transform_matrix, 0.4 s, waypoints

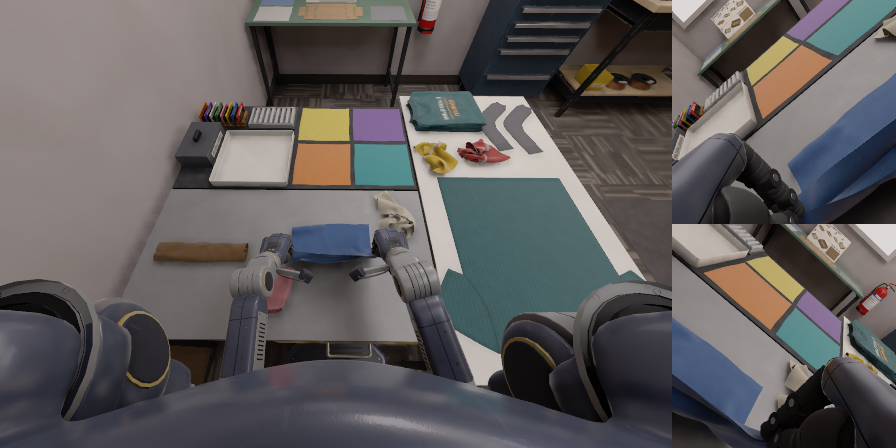R 358 -119 923, 14 1 -99, 99 7 14, 0, tips 15 42 126, 26 47 124, 6 52 127, -10 43 56, -22 42 51. L 367 144 876, 14 -1 -99, -99 7 -14, 0, tips 14 -41 124, 23 -45 124, 6 -48 125, -11 -42 56, -22 -42 51. Base. Head 0 60. Camera 97 0 1530, 50 0 -87, 0 -100 0
right matrix: -0.073 0.987 0.141 0.358 0.997 0.072 0.014 -0.119 0.004 0.141 -0.990 0.923; gripper: 0.000; thumb: 0.015 0.042 0.126; index: 0.026 0.047 0.124; middle: 0.006 0.052 0.127; ring: -0.010 0.043 0.056; little: -0.022 0.042 0.051
left matrix: -0.069 -0.987 0.144 0.367 -0.998 0.069 -0.009 0.144 -0.001 -0.144 -0.990 0.876; gripper: 0.000; thumb: 0.014 -0.041 0.124; index: 0.023 -0.045 0.124; middle: 0.006 -0.048 0.125; ring: -0.011 -0.042 0.056; little: -0.022 -0.042 0.051
base: 0.000 0.000 0.000
head: 0.002 1.048

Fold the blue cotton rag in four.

right matrix: -0.074 0.988 0.139 0.358 0.997 0.072 0.013 -0.119 0.003 0.139 -0.990 0.923; thumb: 0.018 0.070 0.114; index: 0.020 0.036 0.120; middle: 0.005 0.037 0.119; little: -0.021 0.041 0.051
left matrix: -0.070 -0.987 0.143 0.367 -0.998 0.069 -0.009 0.145 -0.001 -0.143 -0.990 0.874; thumb: 0.017 -0.064 0.114; index: 0.020 -0.036 0.120; middle: 0.005 -0.037 0.119; ring: -0.011 -0.043 0.056; little: -0.021 -0.041 0.051
head: 0.004 1.047
